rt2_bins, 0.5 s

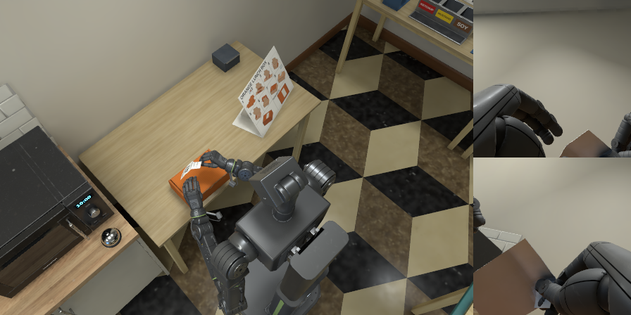R 509 -7 1014, 66 65 -38, 49 0 87, 0, tips 26 50 99, 15 38 103, 4 34 102, -11 38 102, -24 40 92. L 444 68 1043, 77 -61 -17, -29 -10 -95, 21, tips 12 -22 104, 17 -56 105, 4 -55 105, -10 -56 102, -23 -58 92. Base. Camera -176 379 2437, 37 -32 -87, -68 -73 -2

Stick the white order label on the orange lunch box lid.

0 128 128 128 128 128 128 255 125 115 136 129 135 131 127 132 130 128 131 128 128 131 128 132 126 127 128 129 128 193 129 128 129 128 128 128 128 128 128 128 128 128 128 128 128 128 128 128
